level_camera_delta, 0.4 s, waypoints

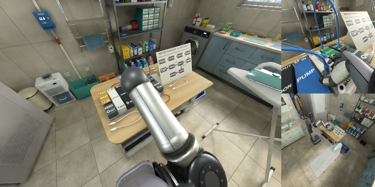R -4 521 521, -75 55 37, 46 1 89, 14, tips 14 21 91, 14 57 92, 5 37 62, -8 34 55. Base. Head -28 48. Camera 1375, 0 74 67, 100 0 0

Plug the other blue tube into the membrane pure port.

R500500500500500500490t501506500i501490500m500500500r500500500 B500500500 E500500
